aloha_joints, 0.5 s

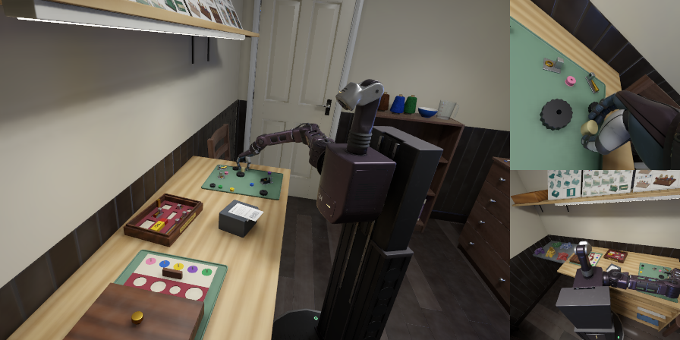R joints 92 109 -115 71 99 -31 -4, 251 -688 25, 0 0 -100, 80 -60 0, 26, tips 13 20 104, 20 59 105, 5 59 105, -8 34 55, -18 33 50. Torso joints 651. Base. Camera 566 743 669, -24 -88 -41, -97 22 8
[1.609, 1.904, -2.001, 1.247, 1.734, -0.548, -0.069, 0.33, 0.013, 0.020, 0.104, 0.020, 0.059, 0.105, 0.005, 0.059, 0.105, -0.008, 0.034, 0.055, -0.018, 0.033, 0.050, 0.651, 0.000, 0.000, 0.000]

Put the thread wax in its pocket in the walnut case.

[1.610, 1.903, -2.006, 1.244, 1.737, -0.545, -0.071, 0.19, 0.013, 0.025, 0.104, 0.020, 0.052, 0.105, 0.005, 0.054, 0.105, -0.008, 0.034, 0.056, -0.018, 0.033, 0.051, 0.651, 0.000, 0.000, 0.000]
